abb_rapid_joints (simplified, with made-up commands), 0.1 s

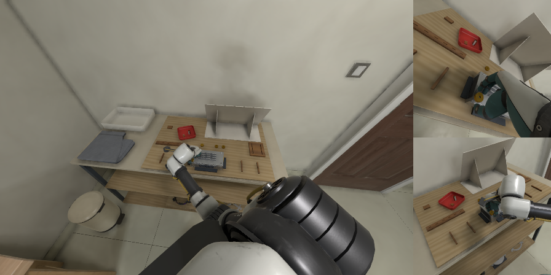R joints 13 -3 86 -33 -76 55, 485 -290 82, 0 0 -100, 60 -80 0, 32, tips 15 23 124, 24 70 126, 6 70 125, -10 41 61, -22 40 55. Torso joints 456. Base. Head -39 45. Camera 54 -53 760, 55 -44 -71, -63 -78 0
MoveAbsJ [12.5,-3.1,86.0,-32.9,-76.4,54.7], v10, fine, tool0;
g_MoveTo 31.8;
Set_thumb [15.0,23.5,124.3];
Set_index [23.7,70.4,125.9];
Set_middle [5.7,70.2,125.5];
Set_ring [-10.1,41.2,60.6];
Set_little [-21.8,40.0,55.0];
Set_torso [455.8];
Set_base [0.0,0.0,0.0];
Set_head [-39.0,45.4];

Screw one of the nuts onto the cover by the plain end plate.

MoveAbsJ [7.7,3.3,94.9,-11.8,-68.8,25.1], v1000, fine, tool0;
g_MoveTo 31.4;
Set_thumb [15.0,23.7,124.3];
Set_index [23.7,70.3,124.9];
Set_middle [6.7,70.2,125.5];
Set_ring [-10.1,40.2,65.6];
Set_little [-21.1,39.6,58.4];
Set_base [-0.1,-0.1,0.0];
